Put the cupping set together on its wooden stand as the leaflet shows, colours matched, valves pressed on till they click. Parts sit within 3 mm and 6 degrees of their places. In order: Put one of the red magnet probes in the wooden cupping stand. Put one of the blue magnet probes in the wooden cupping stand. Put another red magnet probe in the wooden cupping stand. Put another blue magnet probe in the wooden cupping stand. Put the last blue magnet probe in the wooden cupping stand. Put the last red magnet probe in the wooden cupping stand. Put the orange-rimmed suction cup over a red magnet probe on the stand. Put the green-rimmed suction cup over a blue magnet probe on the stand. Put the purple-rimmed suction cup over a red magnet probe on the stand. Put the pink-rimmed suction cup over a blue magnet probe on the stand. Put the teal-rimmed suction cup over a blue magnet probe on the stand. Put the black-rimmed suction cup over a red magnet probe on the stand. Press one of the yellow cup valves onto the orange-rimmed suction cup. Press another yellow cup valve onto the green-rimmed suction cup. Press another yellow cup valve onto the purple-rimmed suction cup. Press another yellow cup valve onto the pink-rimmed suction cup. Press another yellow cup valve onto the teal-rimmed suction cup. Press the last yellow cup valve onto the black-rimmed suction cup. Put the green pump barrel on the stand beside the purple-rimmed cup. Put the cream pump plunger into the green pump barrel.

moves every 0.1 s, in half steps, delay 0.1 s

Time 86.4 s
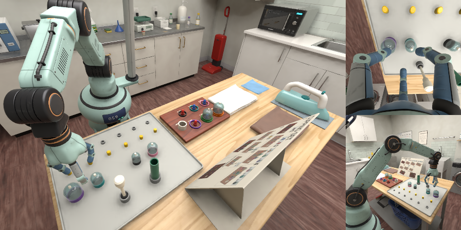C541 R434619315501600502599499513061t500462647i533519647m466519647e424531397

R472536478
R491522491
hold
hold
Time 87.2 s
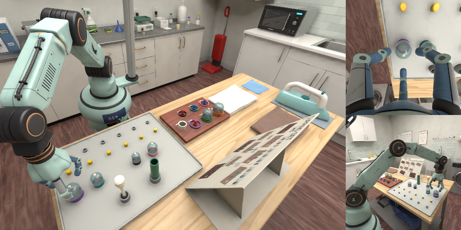C541 R427626309500600500599500512061t500462647i533519647m466519647e422536391

R500532502
R500542500
R500544500
R500538500
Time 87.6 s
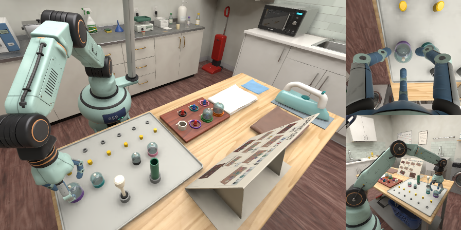C541 R427633309500600501599500512061t500462647i533519647m466519647e422538389

R500526500
hold
hold
Rt500506500i495497500m505497500
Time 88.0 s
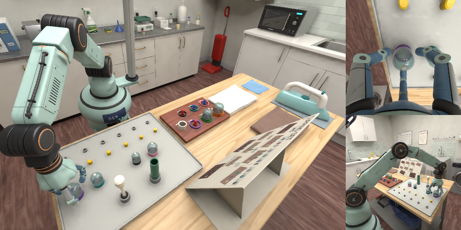C541 R427638309500600501599500512061t500462647i533519647m466519647e422540388

R500500500t500502500i498499500m502499500
Rt500508498i490494497m510495498
Rt500506500i495497500m504498500
Rt500505500m504498500
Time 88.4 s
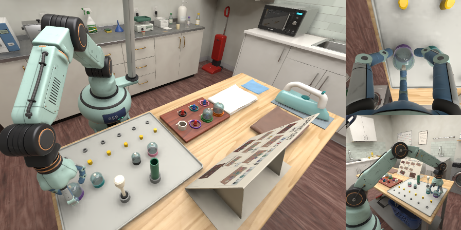C541 R427638309500600501599500512052t500466646i529517646m470517646e422540388

Rt500499501i501501501m499500501
Rt500505498i492495497m509495497
Rt500512495i483491493m517490493
R500498500t500517493i479488490m521488490
R500482500
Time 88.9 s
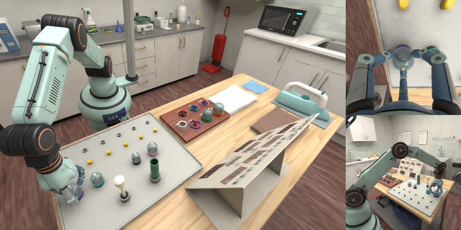C541 R427638309500600501599500512042t500471646i525514646m474515646e422540388

R502462502
R511438508t500515495
R523422519
R543422534i481490491
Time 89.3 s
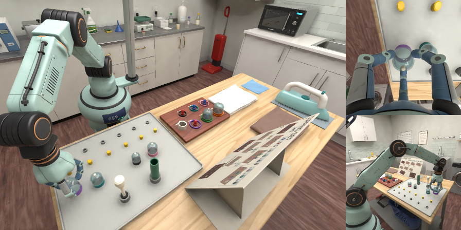C541 R428628310500600500599500512042t500471646i525514646m474515646e422537391

R560436550
R573456558
R580472563502502500500
R582484565
